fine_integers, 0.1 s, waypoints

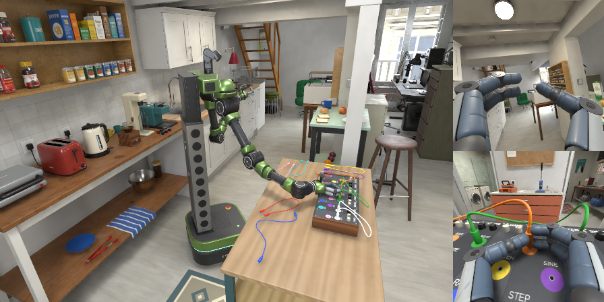R 521 -807 90, 85 -52 -6, -51 -85 8, 2, tips 0 -8 126, 12 11 130, -12 11 130. L 502 469 449, 69 52 51, 69 -69 -22, 21, tips 0 20 130, 12 -18 131, -12 -18 131. Base. Camera -405 -1831 877, 26 88 -39, 95 -30 -5
52065,-80680,8982,19728,-4692,18098,151,0,-751,12569,1152,1096,13032,-1151,1123,13048,50179,46915,44855,-12439,-2443,-19947,2094,0,1968,12955,1151,-1831,13074,-1151,-1842,13061,0,0,0

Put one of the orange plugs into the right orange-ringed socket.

51994,-80601,8351,19865,-4689,17957,0,0,1028,11177,1151,-581,11920,-1151,-758,11870,50186,46950,44844,-12419,-2450,-19956,2140,0,1962,12961,1152,-1920,13103,-1151,-1892,13084,-13,24,5
